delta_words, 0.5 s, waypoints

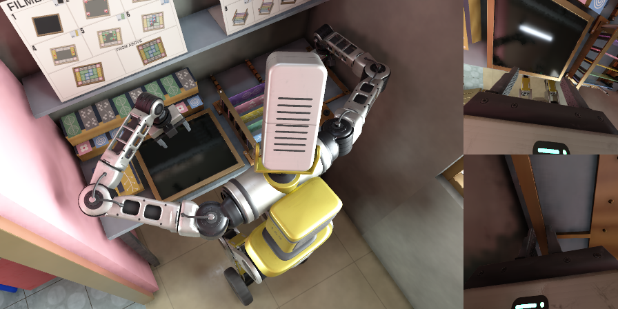R 386 1183 1048, 23 96 13, -84 26 -47, 21. L -199 1001 589, 18 98 10, 81 -21 55, 85. Base. Camera 2049, -1 89 46, 100 1 0

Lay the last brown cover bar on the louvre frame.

R left 140 up 71 near 131 tipaway 0 close 20 L right 0 B500500500
